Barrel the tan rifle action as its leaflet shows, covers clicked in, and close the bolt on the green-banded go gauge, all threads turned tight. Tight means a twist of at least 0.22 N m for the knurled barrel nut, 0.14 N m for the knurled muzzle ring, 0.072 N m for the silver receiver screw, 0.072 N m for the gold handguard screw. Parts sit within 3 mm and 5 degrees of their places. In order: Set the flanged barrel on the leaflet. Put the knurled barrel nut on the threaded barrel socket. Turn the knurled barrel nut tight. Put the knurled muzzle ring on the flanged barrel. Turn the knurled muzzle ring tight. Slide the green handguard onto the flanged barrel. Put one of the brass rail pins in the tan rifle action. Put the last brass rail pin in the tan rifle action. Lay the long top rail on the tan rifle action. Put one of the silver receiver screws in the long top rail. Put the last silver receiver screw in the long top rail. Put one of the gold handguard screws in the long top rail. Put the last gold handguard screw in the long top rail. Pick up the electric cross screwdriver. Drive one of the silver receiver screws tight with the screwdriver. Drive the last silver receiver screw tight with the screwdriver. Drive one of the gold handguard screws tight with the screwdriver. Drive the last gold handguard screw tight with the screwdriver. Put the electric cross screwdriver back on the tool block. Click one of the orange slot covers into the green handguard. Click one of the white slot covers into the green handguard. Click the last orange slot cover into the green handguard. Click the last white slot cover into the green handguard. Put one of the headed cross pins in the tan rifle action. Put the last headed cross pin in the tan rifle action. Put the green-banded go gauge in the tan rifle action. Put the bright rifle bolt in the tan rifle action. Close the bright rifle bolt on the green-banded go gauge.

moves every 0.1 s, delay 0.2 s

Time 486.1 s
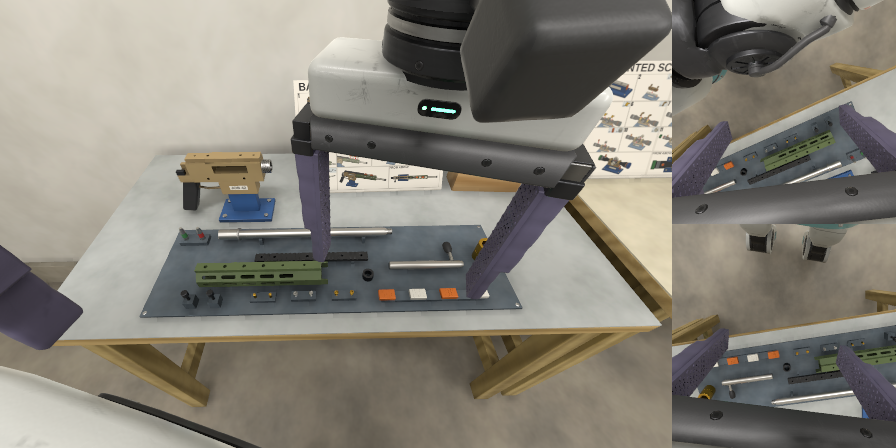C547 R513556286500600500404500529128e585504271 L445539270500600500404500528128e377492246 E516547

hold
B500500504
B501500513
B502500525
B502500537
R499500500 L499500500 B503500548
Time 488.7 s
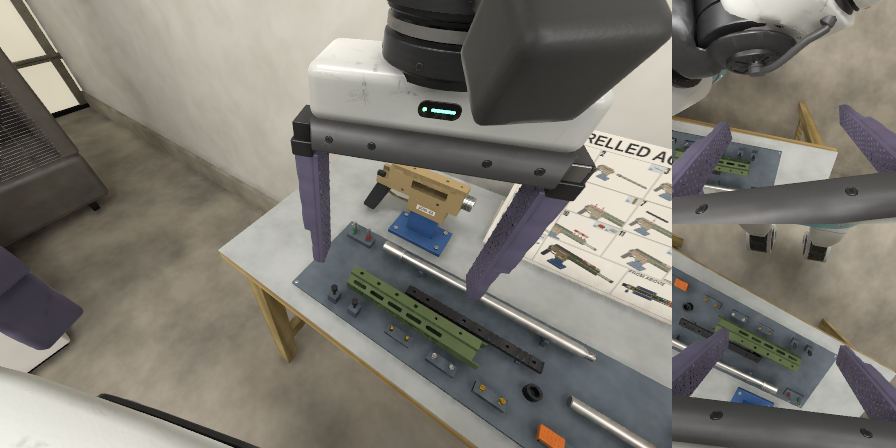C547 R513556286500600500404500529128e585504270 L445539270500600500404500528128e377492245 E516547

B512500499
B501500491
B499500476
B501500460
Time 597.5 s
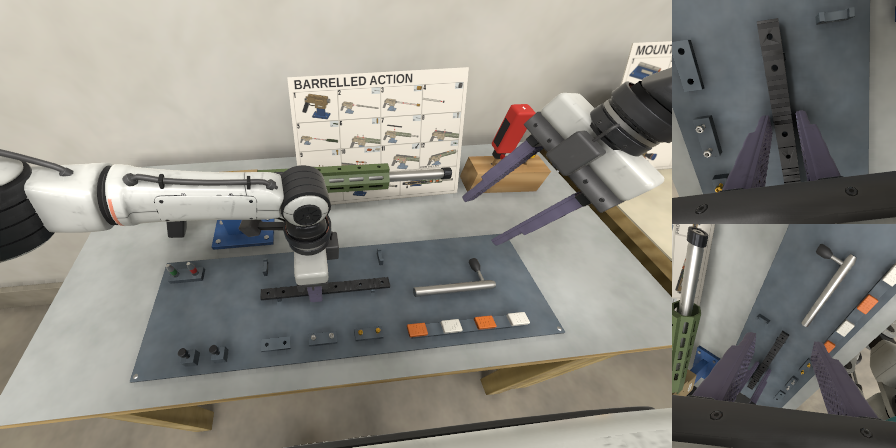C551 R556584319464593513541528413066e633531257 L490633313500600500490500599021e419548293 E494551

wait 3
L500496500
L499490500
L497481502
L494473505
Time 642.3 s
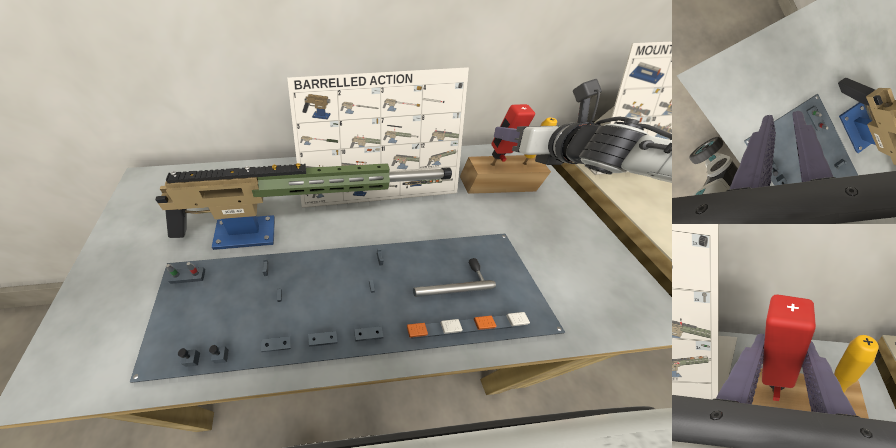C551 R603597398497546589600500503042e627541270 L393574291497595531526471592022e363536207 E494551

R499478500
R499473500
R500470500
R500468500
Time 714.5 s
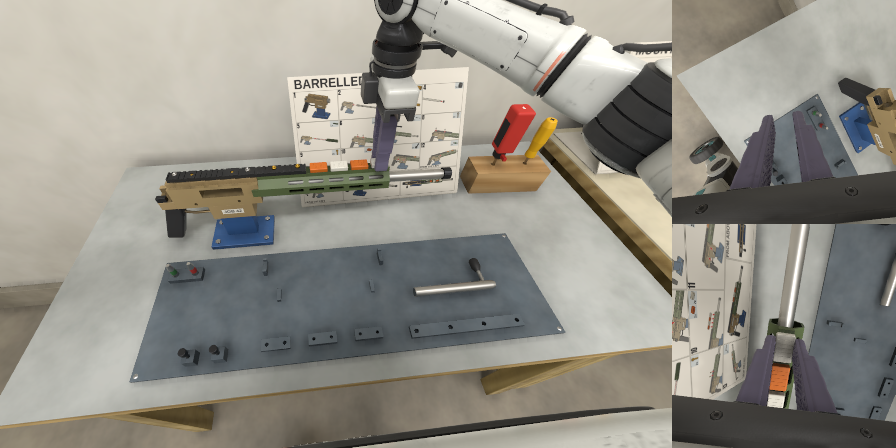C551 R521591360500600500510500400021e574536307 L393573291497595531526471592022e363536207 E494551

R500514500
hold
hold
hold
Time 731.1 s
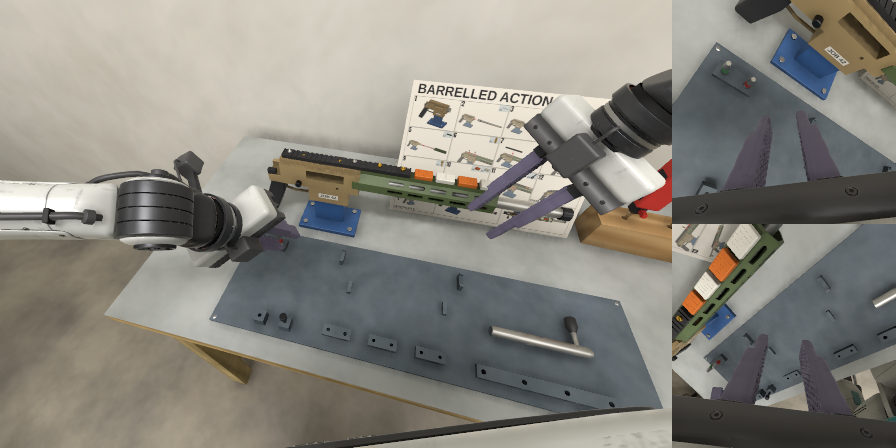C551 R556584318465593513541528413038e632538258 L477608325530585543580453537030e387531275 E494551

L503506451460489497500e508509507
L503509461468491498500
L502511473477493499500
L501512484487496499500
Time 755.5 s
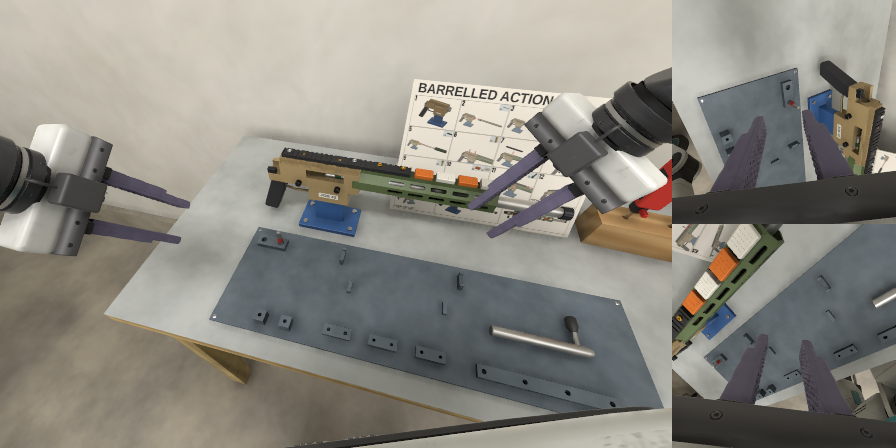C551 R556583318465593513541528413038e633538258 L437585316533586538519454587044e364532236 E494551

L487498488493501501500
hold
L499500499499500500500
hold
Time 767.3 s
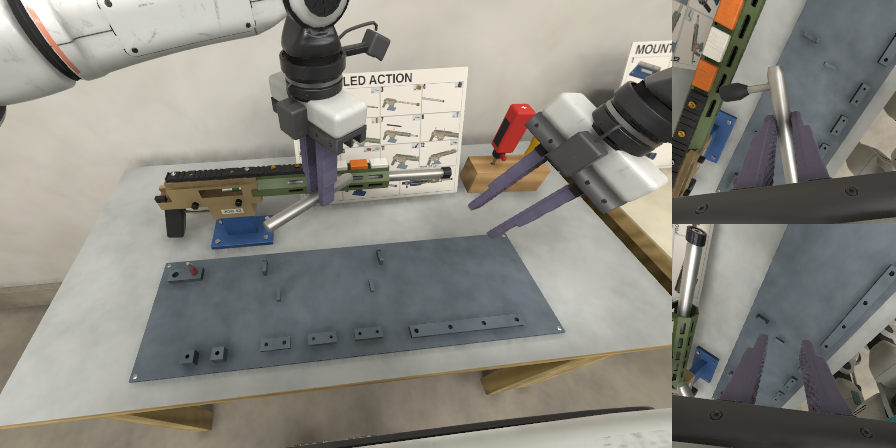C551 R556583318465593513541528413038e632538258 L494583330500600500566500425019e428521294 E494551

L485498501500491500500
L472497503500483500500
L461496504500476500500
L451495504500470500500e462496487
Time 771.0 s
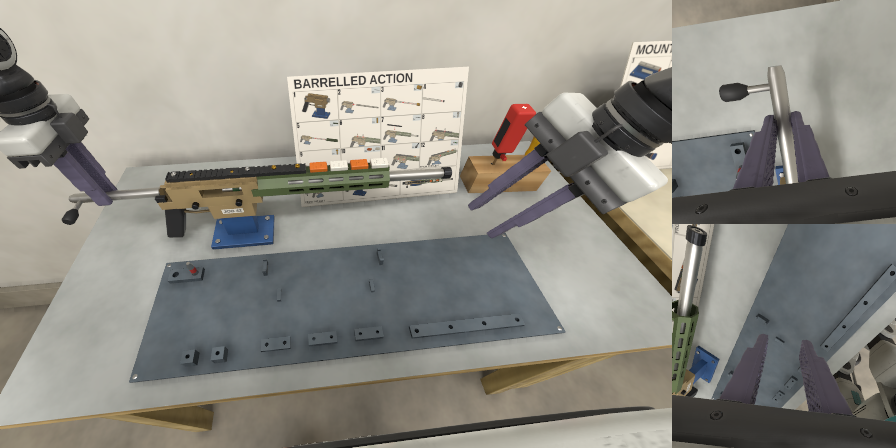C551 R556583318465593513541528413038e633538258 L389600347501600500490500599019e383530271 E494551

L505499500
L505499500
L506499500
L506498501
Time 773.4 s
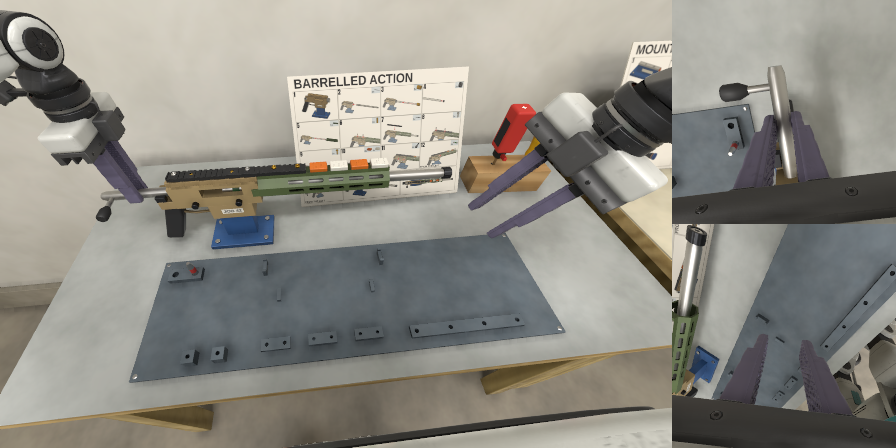C551 R556583318465593513541528413038e633538258 L404600348500600500490500599019e387529275 E494551

L506498501
L506499500
L506499500
L505499501
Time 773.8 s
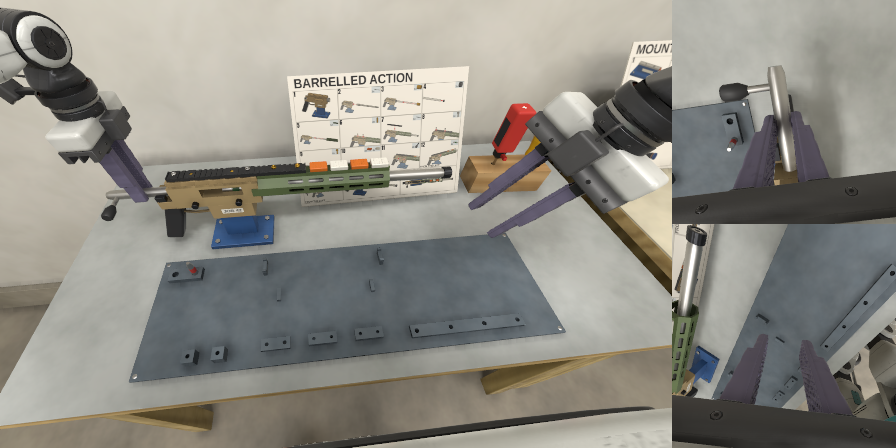C551 R556583318465593513541528413038e633538258 L406600349500600500490500599019e388529276 E494551

L505498501
L504498500
hold
hold
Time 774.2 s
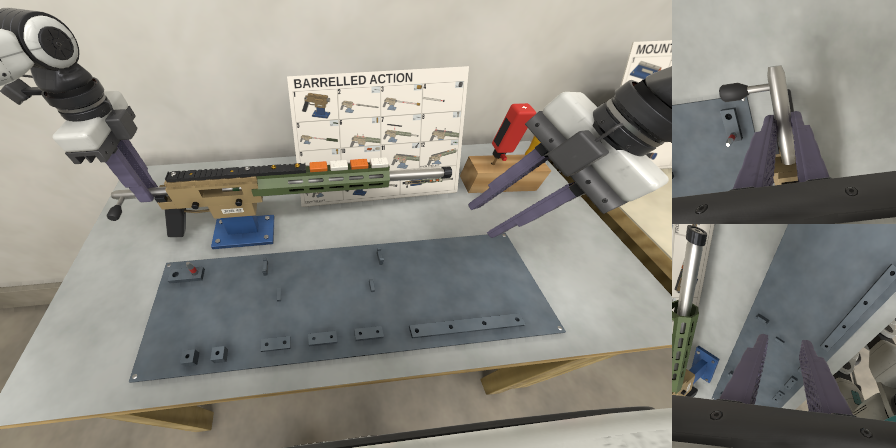C551 R556583318465593513541528413038e633538258 L408600349500600500490500599019e388529276 E494551

hold
L500499500504500500500
L500499500509500500500
L498499501515500501500
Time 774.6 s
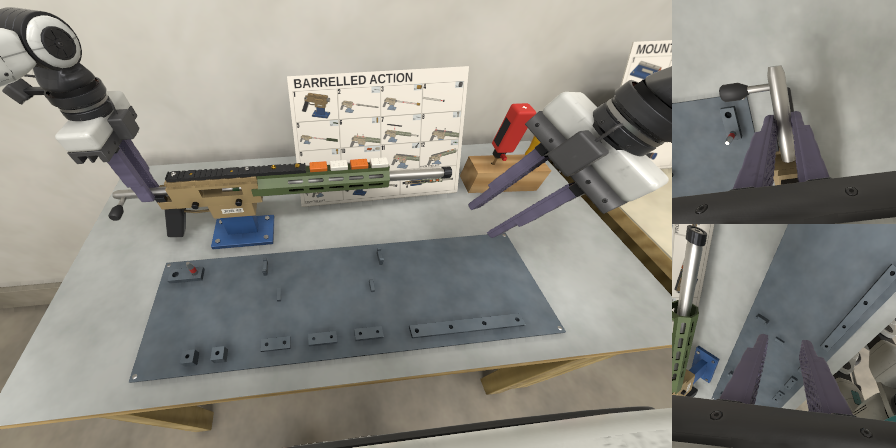C551 R556583318465593513541528413038e632538258 L409600349500600501490499599019e387529275 E494551

L498500501521500502500
L498500502528499503500
L499500502531499503500
L499500502531500503500
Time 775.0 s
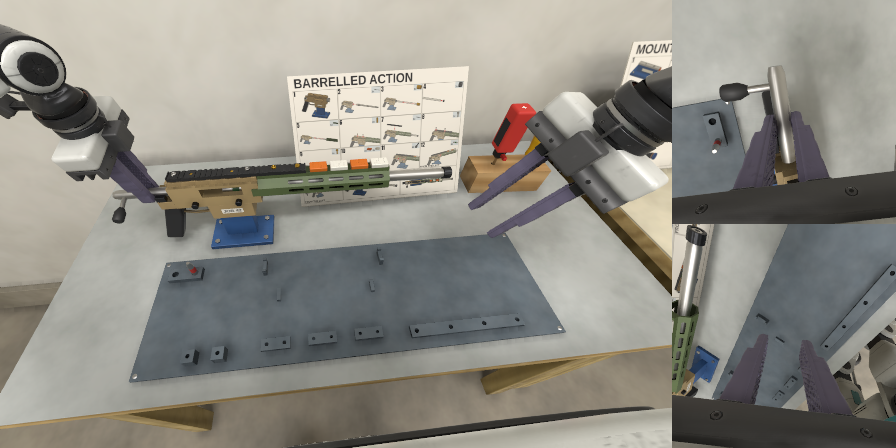C551 R556583318465593513541528413038e632538258 L408600349498597523490476597019e378530265 E494551

L500500502529500503500
L500500501526500502500
L500500501524501502500
L501500500519501502500
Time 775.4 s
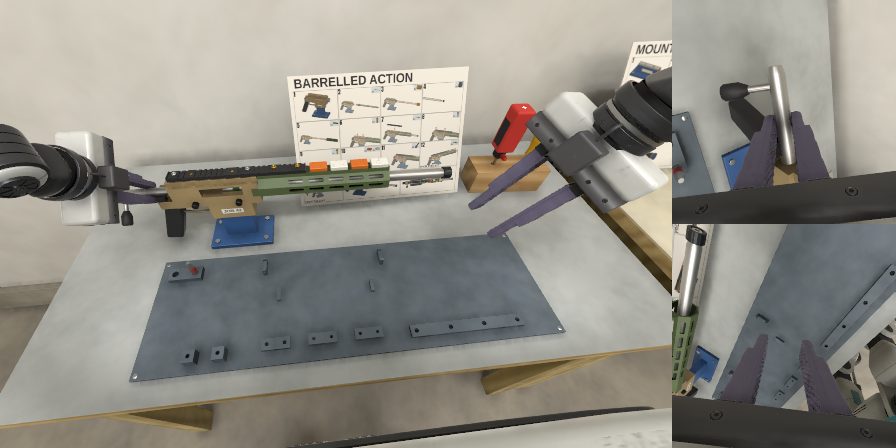C551 R556583318465593513541528413038e633538258 L408600350493571570492430571019e366538244 E494551

L501500500512500501500
L501500500505500501500
hold
hold
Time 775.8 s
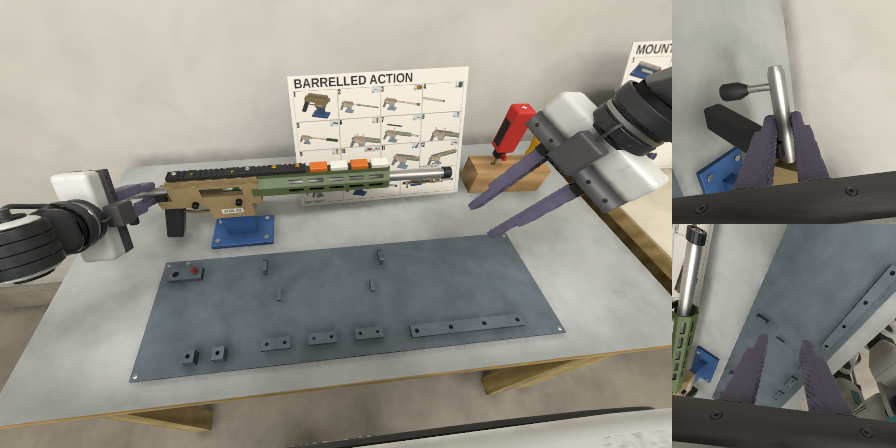C551 R556583318465593513541528413038e633538258 L408599350492551586494414551019e365542240 E494551

L500501500500501500518
hold
L500501500500500500500
hold
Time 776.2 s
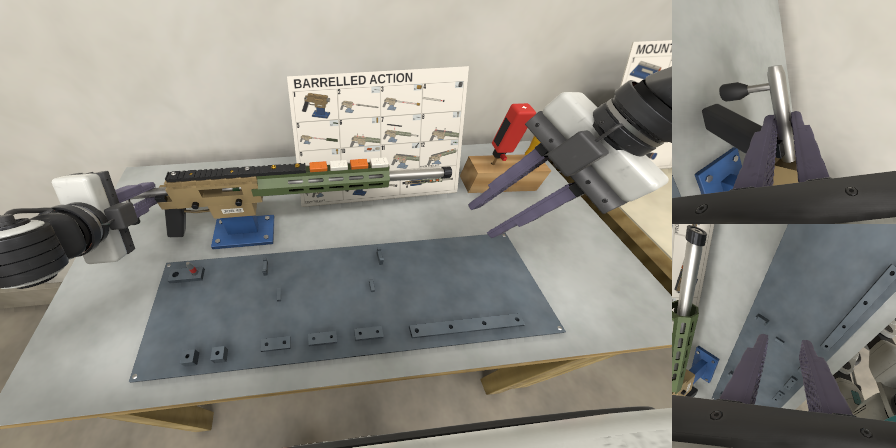C551 R556583318465593513541528413038e632538258 L408599350492550586494413550019e365542239 E494551

hold
L500499498
L500497494
L500494489500501502500
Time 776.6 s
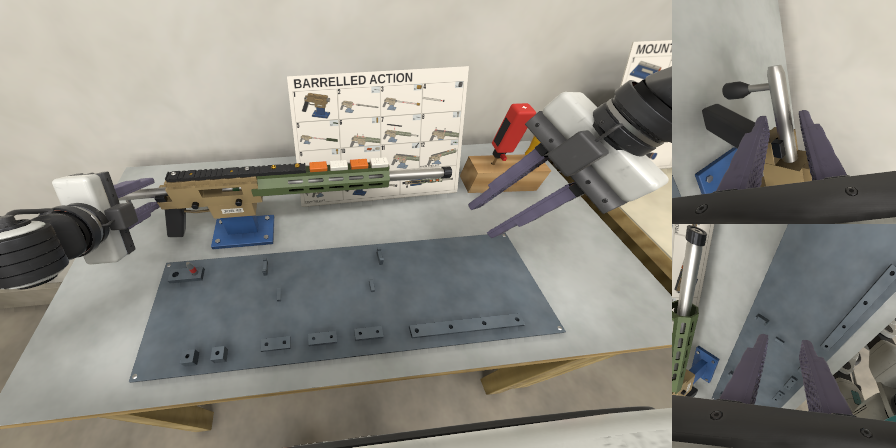C551 R556583318465593513541528413038e632538258 L408600350492550586494413550037e365542239 E494551

L500492485500502505500
L498494483500505511500
L496497484500508517500
L495502488500511523500e499496493
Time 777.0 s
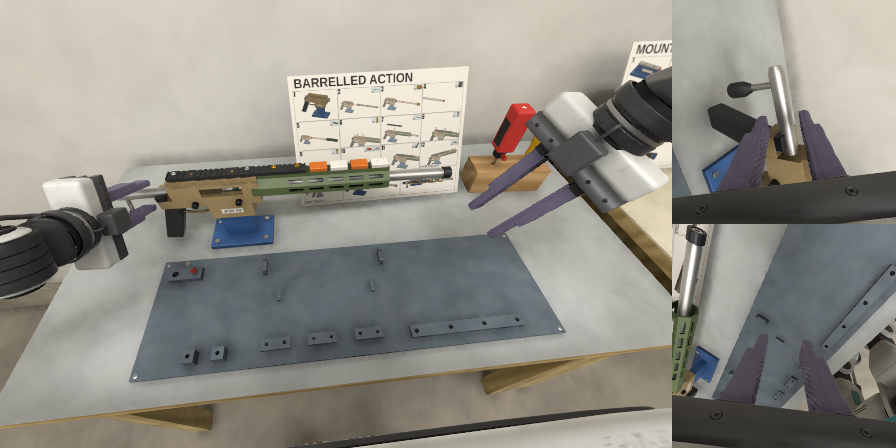C551 R556583318465593513541528413038e632538258 L409597346492550586498413550037e364541236 E494551

L493507492500513528500
L491509496500514531500
L491511498500514532500
L491510499500514532500
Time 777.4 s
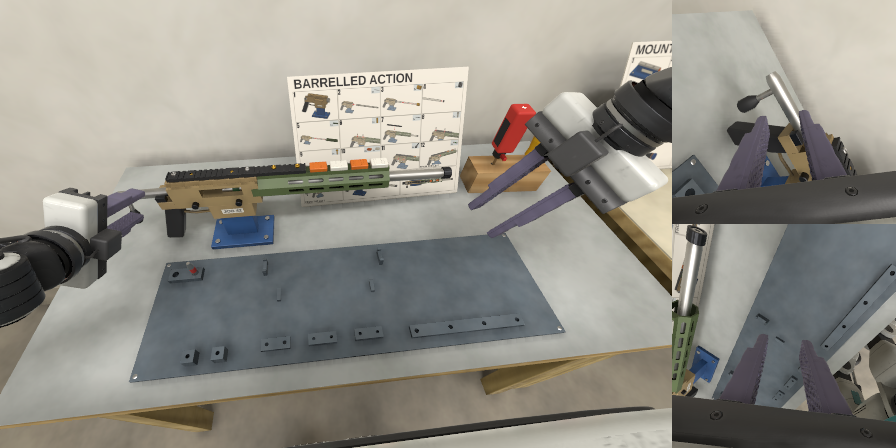C551 R556583318465593513541528413038e632538258 L406598340489546588535419547037e363540231 E494551

L492511498500515532500
L492511498500515532500
L492511499500514532500
L493511499500513529500
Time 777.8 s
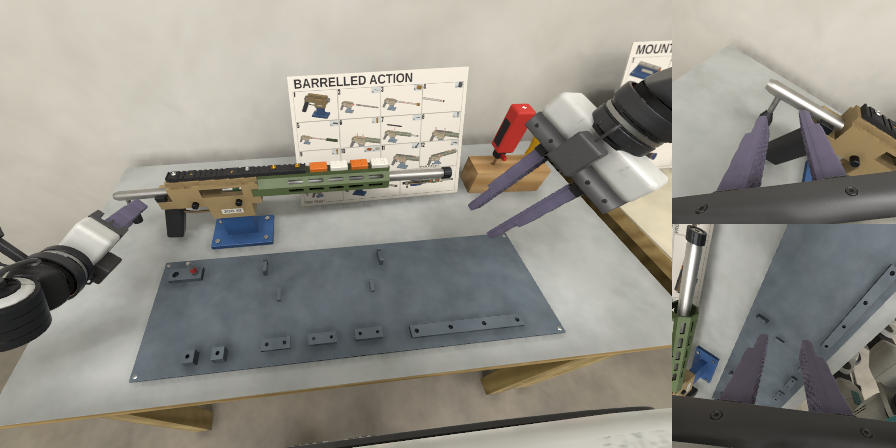C551 R556583318465593513541528413038e632538258 L402603339488539591582453531037e363542230 E494551

L495509499500512525500
L495507499499509519500
L497504499499505512500
L498502500500503506500
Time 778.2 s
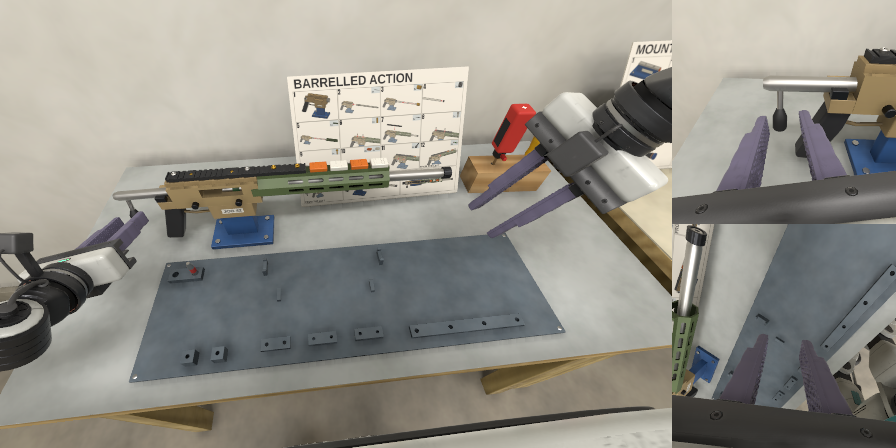C551 R556583318465593513541528413038e632538258 L399608339490535593599492513037e363543230 E494551

hold
hold
hold
hold
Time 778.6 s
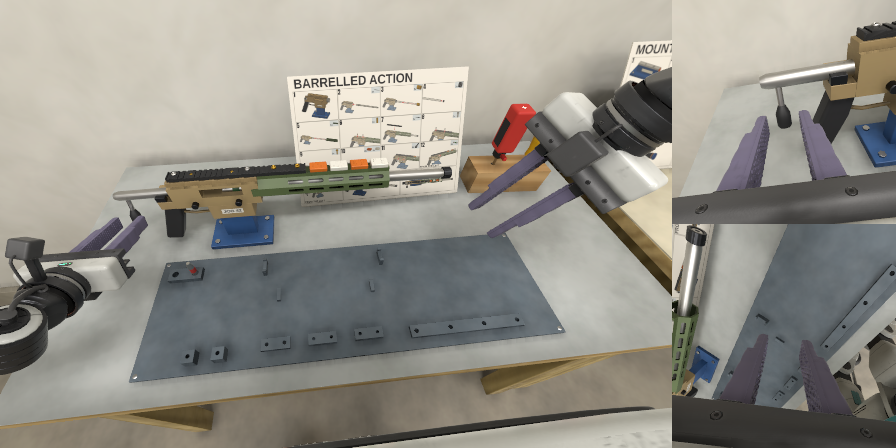C551 R556583318465593513541528413038e632538258 L398609339491534594600500509037e363543229 E494551

L500500502
L500501504e501498507
L499503508
L498503511500499500500
L499505511
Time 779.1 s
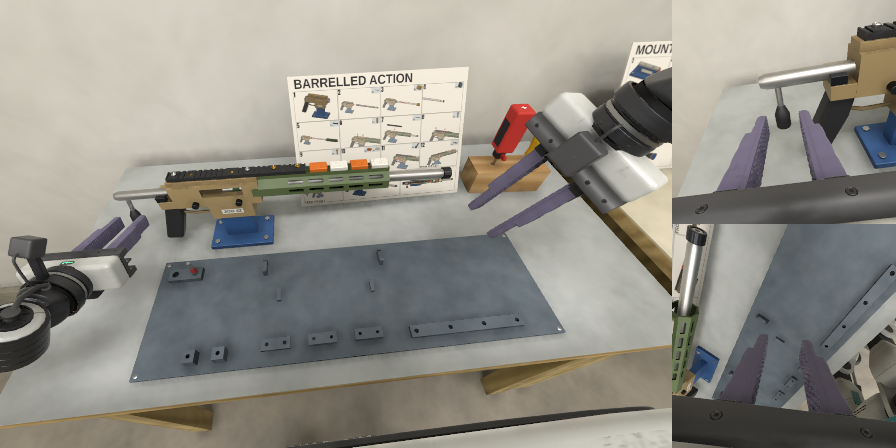C551 R556583318465593513541528413038e632538258 L398609340491534594600500509037e364542231 E494551

L499504511
L499503509
L499502506
hold
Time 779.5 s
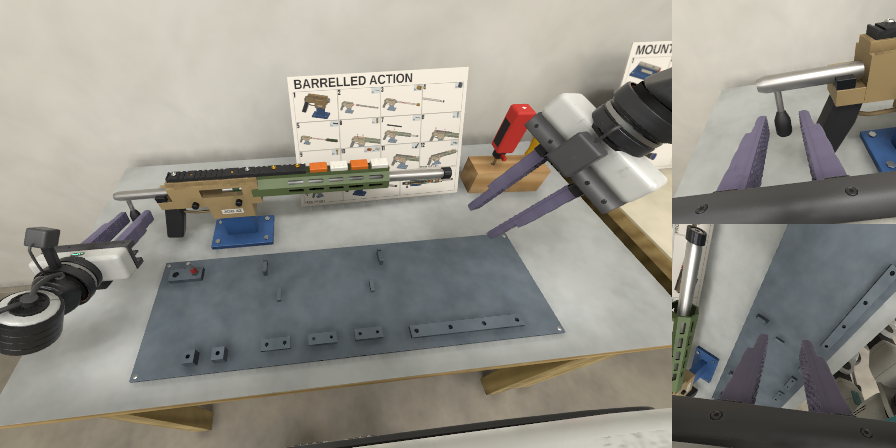C551 R556583318465593513541528413038e632538258 L398611345491534594599500510037e364543235 E494551

hold
L499500500500500500492
hold
hold
hold
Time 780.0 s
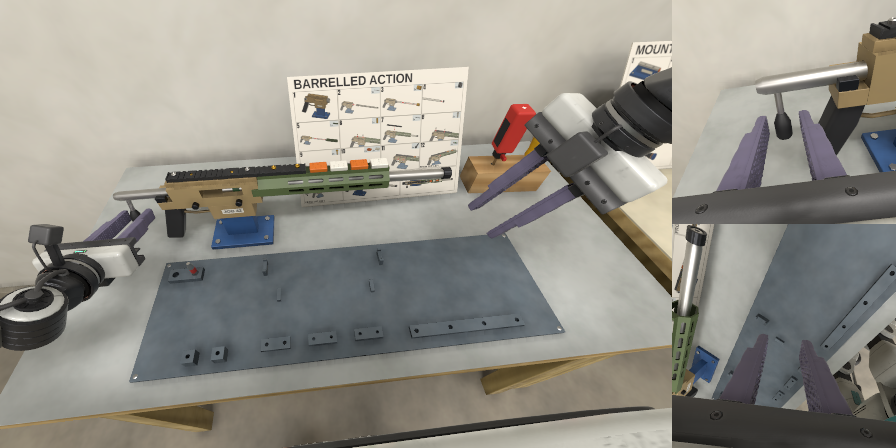C551 R556583318465593513541528413038e632538258 L398611346491534594599499510037e365544237 E494551

L500500500500500500492
hold
L500500500500500500492
hold
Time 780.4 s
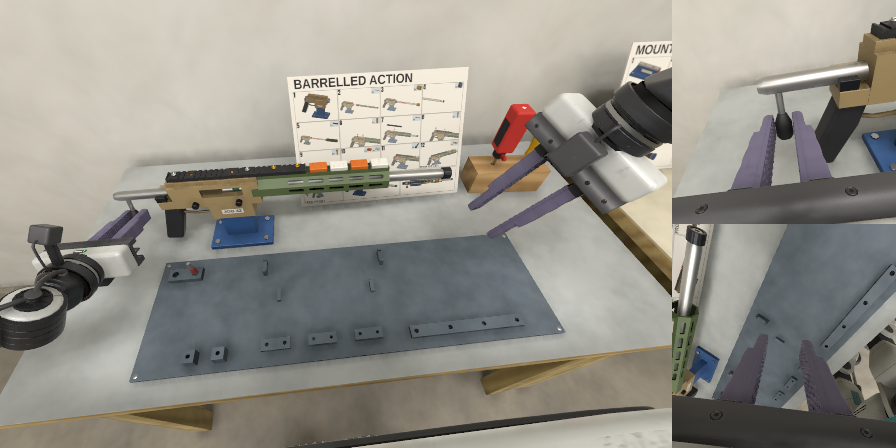C551 R556583318465593513541528413038e632538258 L398611346491534594599499510021e365544237 E494551

hold
hold
L501499497500500500492
L501497494
L501493490
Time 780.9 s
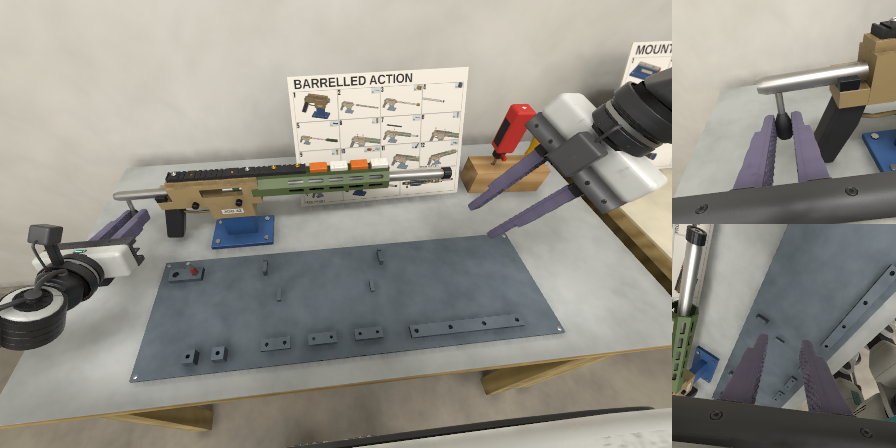C551 R556583318465593513541528413038e632538258 L398611346490534593599499510019e365543236 E494551

L502488487
L502483486
L502478487
L501475492
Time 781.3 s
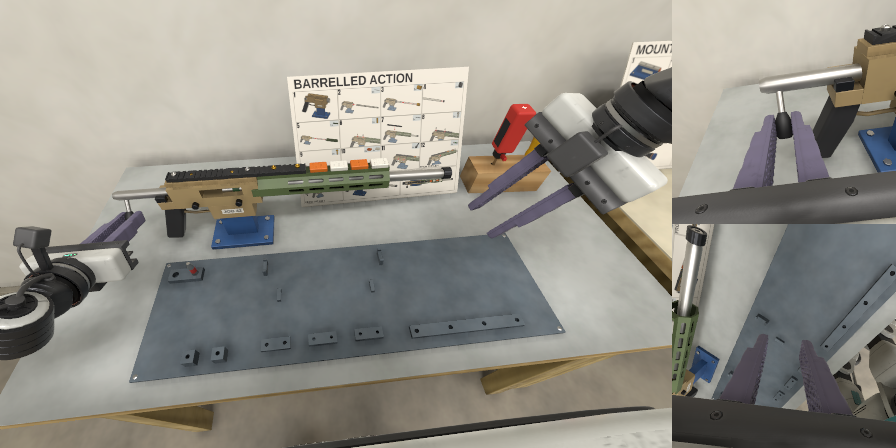C551 R556583318465593513541528413038e633538258 L398608341490535593599500510018e364542233 E494551

L501473497
L500472503
L500474508
L503478511
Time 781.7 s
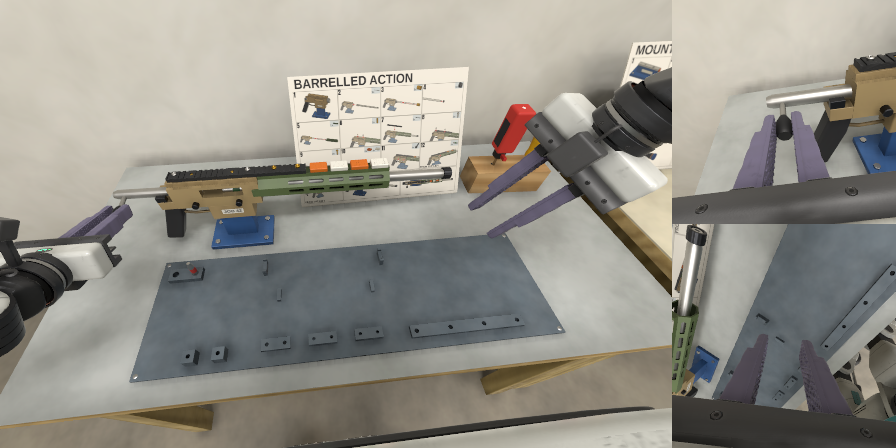C551 R556583318465593513541528413038e633538258 L398597338491536593600500510019e363539223 E494551

L507486512501500500500
L512490511
L516494508
L519497506
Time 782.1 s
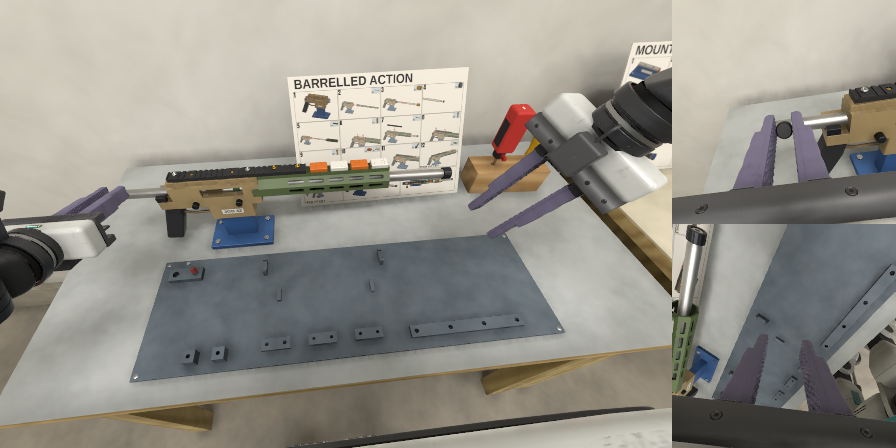C551 R556583318465593513541528413038e633538258 L401590342491535593599500510019e363538226 E494551

L518498504
L515499503
L511500503
L509500502e502498511
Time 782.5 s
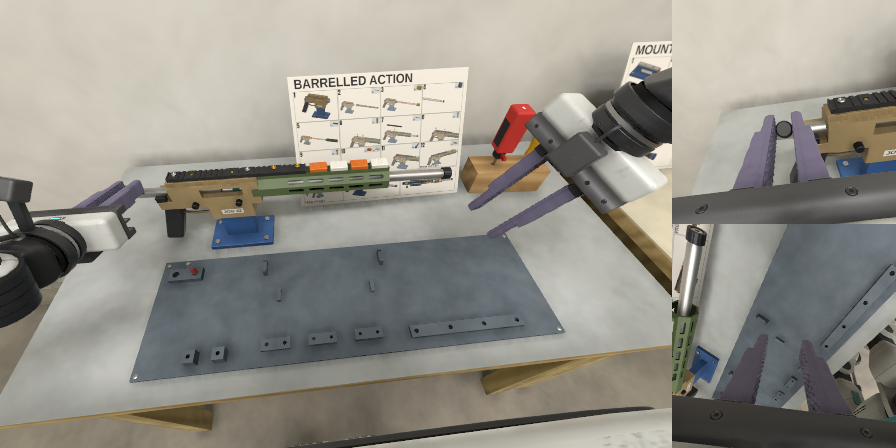C551 R556583318465593513541528413038e633538258 L408589344490535593599500511019e364539233 E494551

L505500502
hold
L501500501
hold
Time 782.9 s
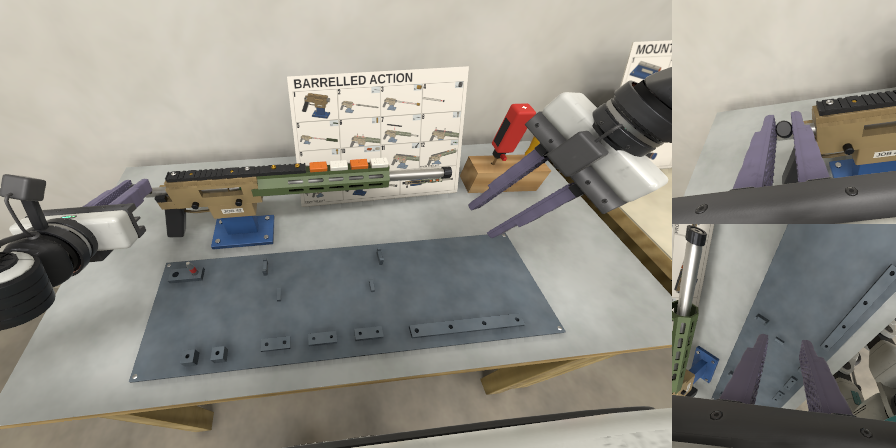C551 R556583318465593513541528413038e632538258 L411589344490535593599500510019e364538235 E494551

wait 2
L503500501
L507500502
L511500502
L516500502
L521500503
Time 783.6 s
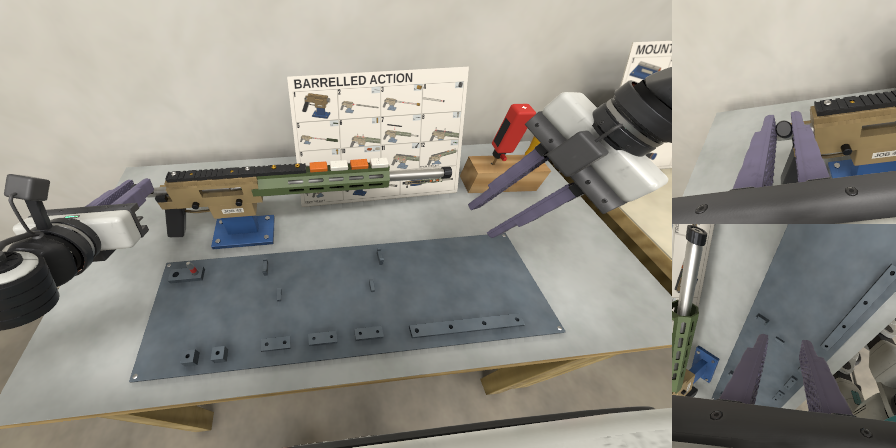C551 R556583318465593513541528413038e633538259 L411589344490535593599500511019e365538237 E494551

L526501504
R503501500 L529501504
L521501502
hold
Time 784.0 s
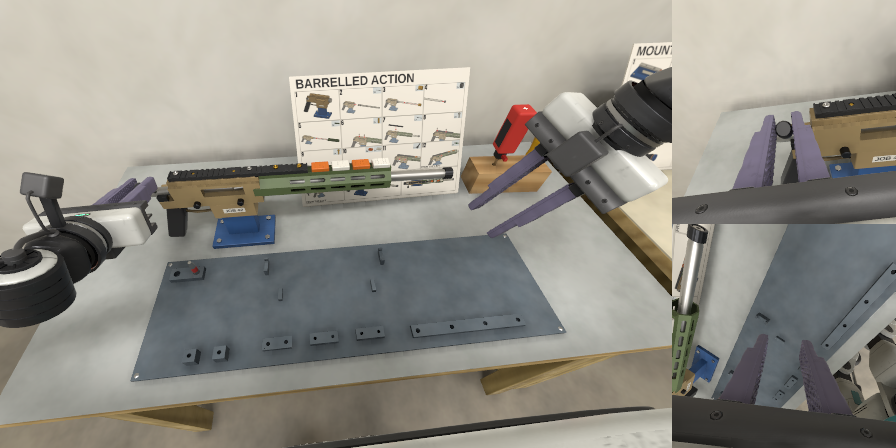C551 R556583318465593513541528413038e633538258 L418589345490534594599500511019e367539244 E494551

R498500501 L505502500
hold
hold
L505503498
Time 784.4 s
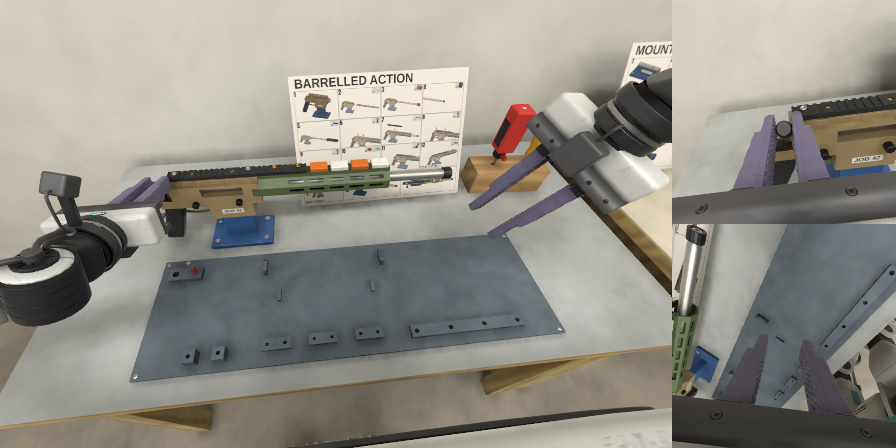C551 R556583318465593513541528413038e633538258 L419589345489534593599500511019e367539245 E494551

L505505496
L504508493
L504513490
L504517490
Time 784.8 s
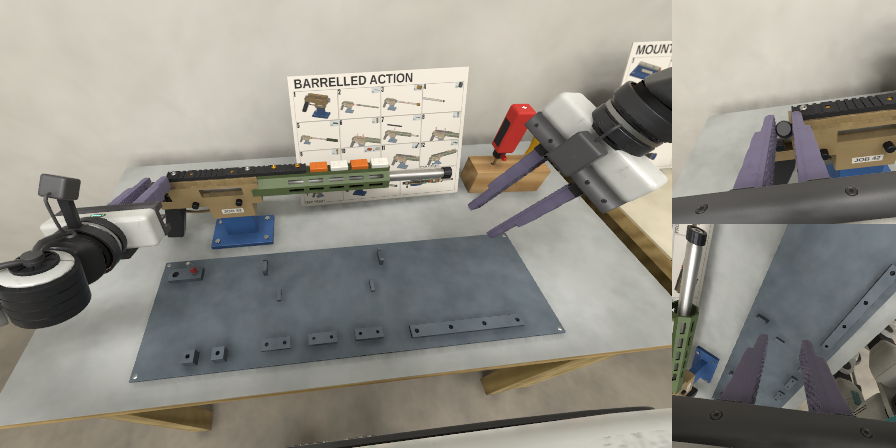C551 R556583318465593513541528413038e633538258 L419589345489533594599500511019e367540244 E494551

L504521490
L503523492
L503523495
R500500500 L503523498
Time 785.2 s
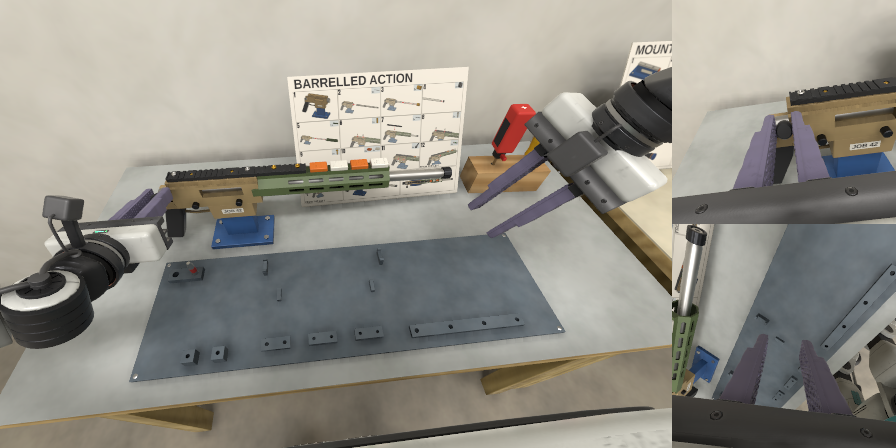C551 R556583318465593513541528413038e633538259 L419594342490532594599500511019e367542244 E494551

L503518500
L502513501
L502510501
L503508500
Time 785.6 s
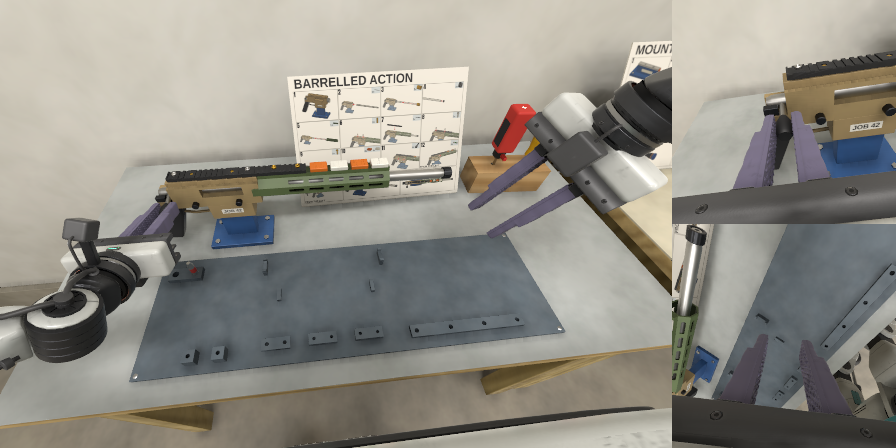C551 R556583318465593513541528413038e633538259 L419601341490533594599500511019e368545245 E494551

hold
hold
hold
L502503499
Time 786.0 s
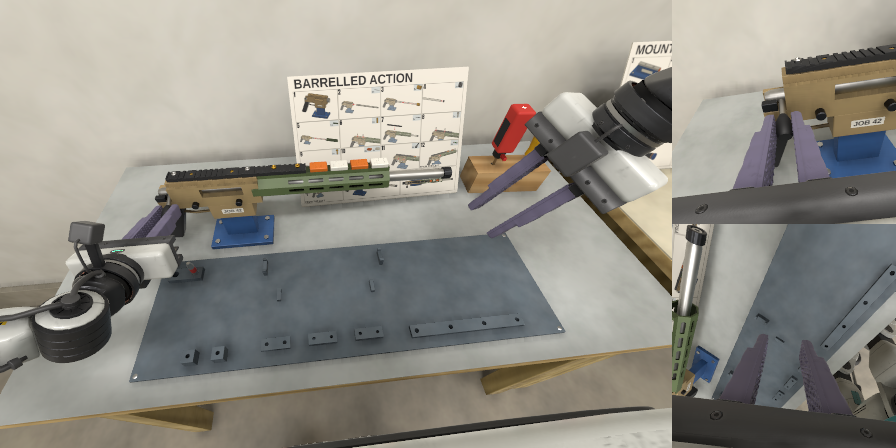C551 R556583318465593513541528413038e633538258 L419603341490533594599500511019e368545246 E494551

L501502499498501500518
L501502498
hold
hold
hold
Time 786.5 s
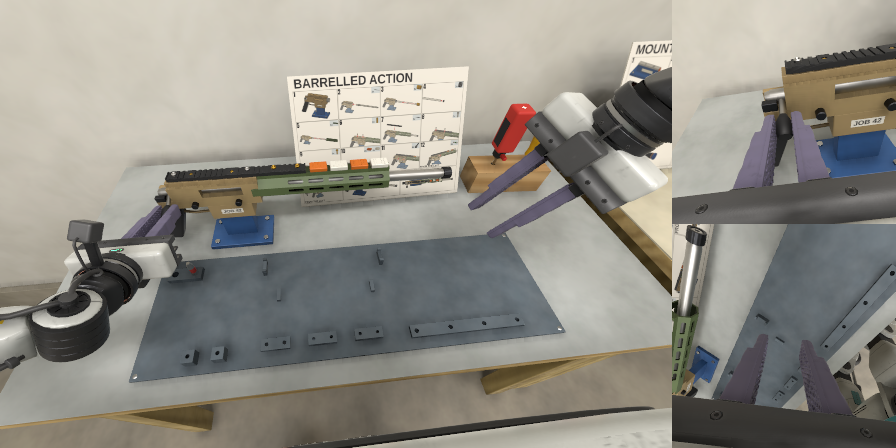C551 R556583318465593513541528413038e632538258 L419603341490534594599500511019e368545245 E494551

hold
hold
L499499498
L499497495
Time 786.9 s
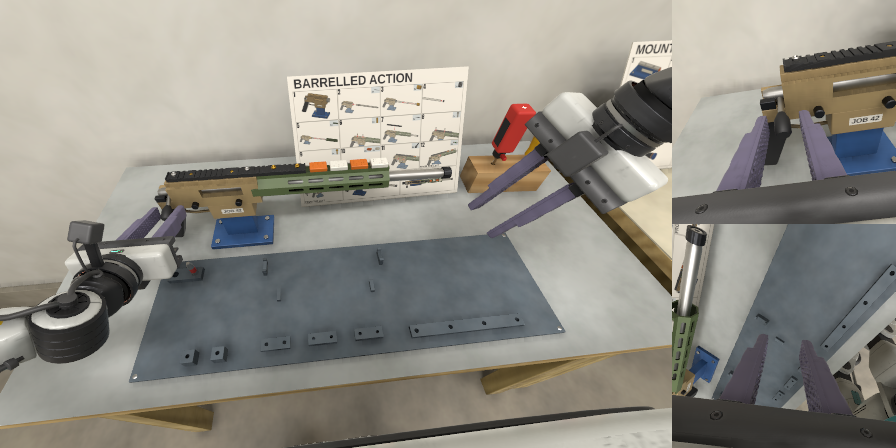C551 R556583318465593513541528413038e632538258 L420603340491534593600500510037e367545245 E494551

L496494491498500499500
L492491490496500499500
L484487491493500500500
L478484492490500499500
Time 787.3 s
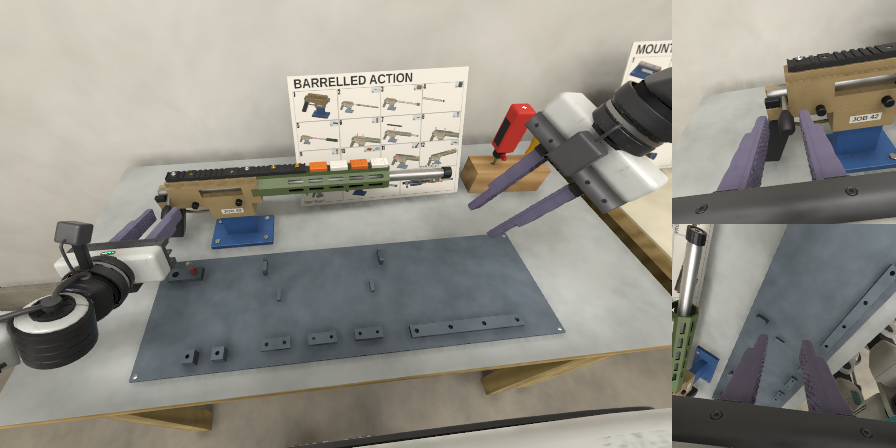C551 R556583318465593513541528413038e632538258 L418600337491537592599500510037e366543240 E494551

L467482493487498499500
L467480495486499499500
L472481498487500499500
L477484499489501499500
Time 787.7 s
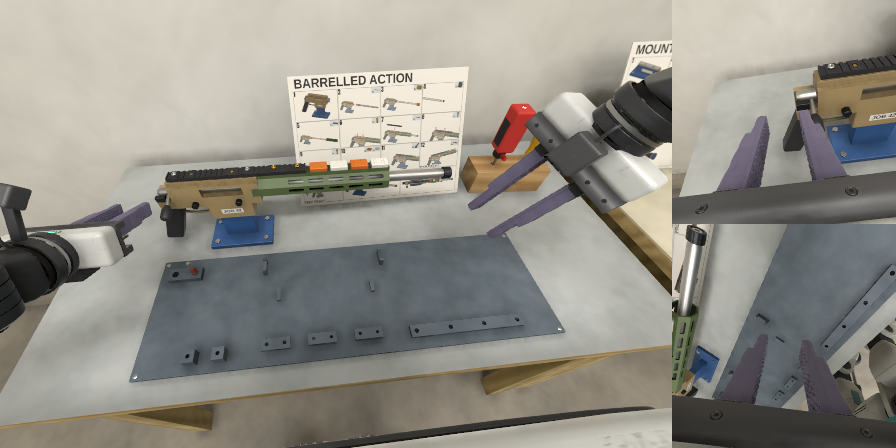C551 R556583318465593513541528413038e633538258 L406593334491554584599500510037e363537224 E494551

L484489498492500499500
L490494498495500499500
L494497500
hold
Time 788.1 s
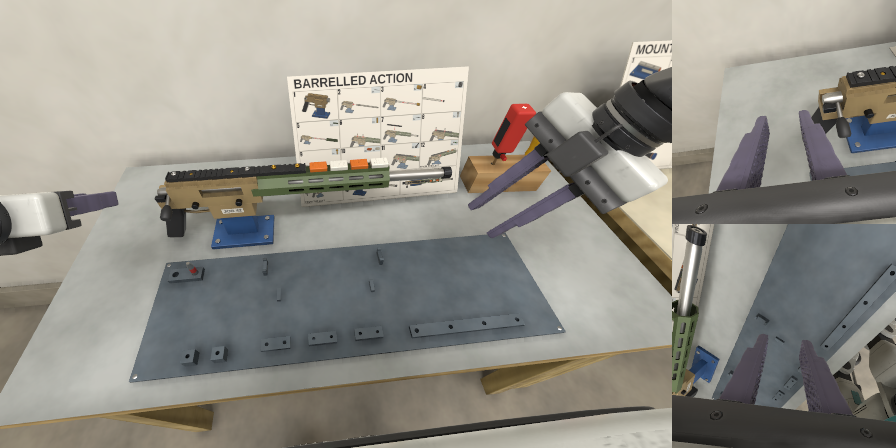C551 R556583318465593513541528413038e633538258 L399587334493563577600500510037e362536220 E494551

L500500500
hold
hold
hold
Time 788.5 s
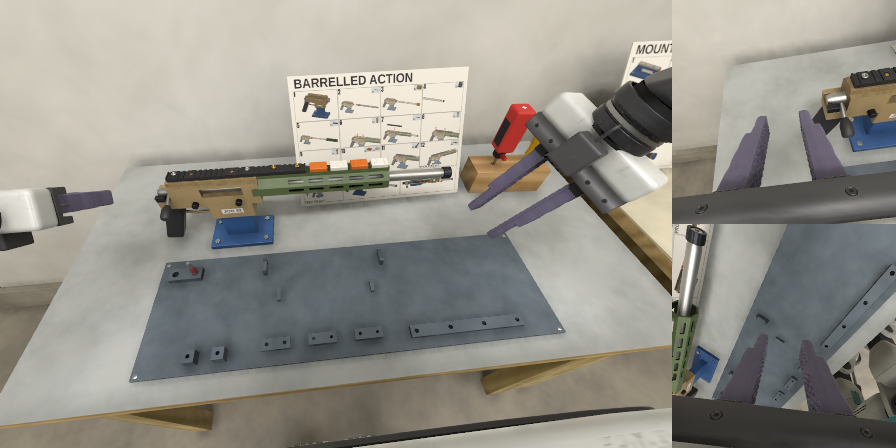C551 R556583318465593513541528413038e632538258 L397587334493564577600500510037e362536219 E494551

hold
hold
hold
hold
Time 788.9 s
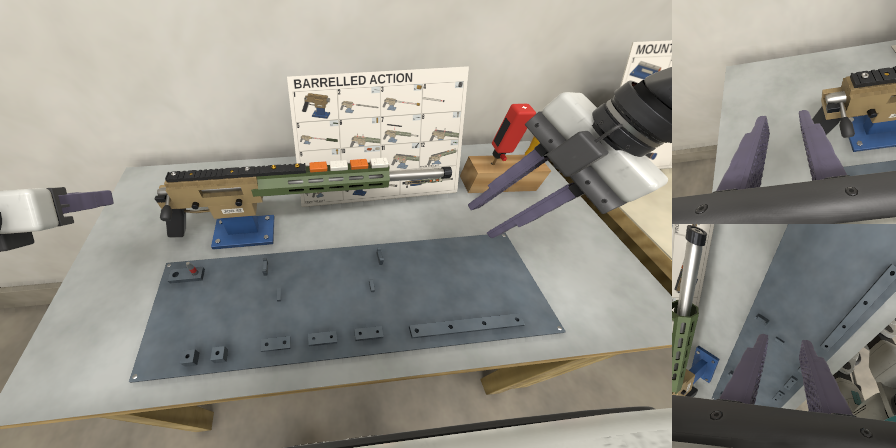C551 R556583318465593513541528413038e632538258 L398587334493564577600500510037e362536219 E494551

hold
hold
hold
hold
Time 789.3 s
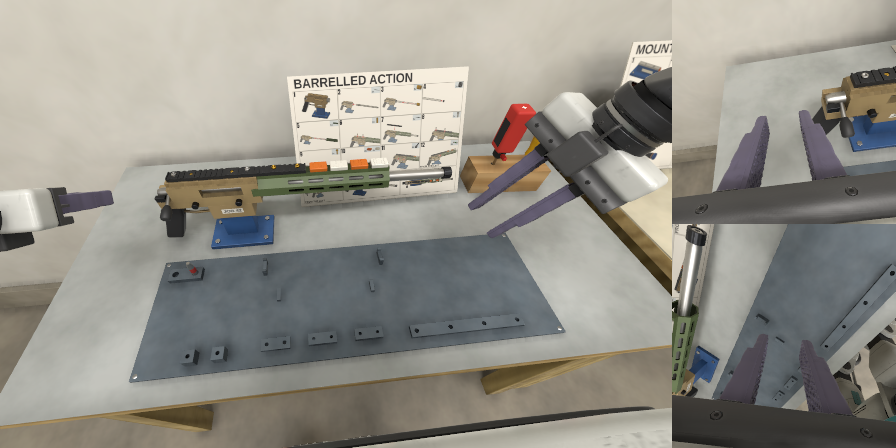C551 R556583318465593513541528413038e632538258 L398587334493564577600500510037e362536219 E494551

done
